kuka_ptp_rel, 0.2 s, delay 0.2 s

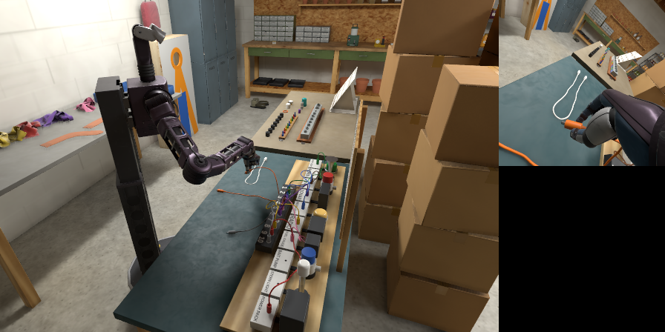R joints 18 61 -33 114 70 -55 -15, 418 -205 115, -2 2 -100, 65 76 0, 4, tips 13 27 104, 13 49 106, 5 38 53, -9 35 48, -18 34 44. Torso joints 743. Base. Camera 2 -1352 838, 30 81 -50, 94 -35 -2

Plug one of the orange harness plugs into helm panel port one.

PTP_REL {A1 0.48, A2 -0.33, A3 0.05, A4 -0.25, A5 -7.64, A6 1.34, A7 -0.48}
GRIP(0.0)
SET_thumb({thumb_x 0.1, thumb_y 1.2, thumb_z 0.1})
SET_index({index_x 0.5, index_y -1.0, index_z -0.1})
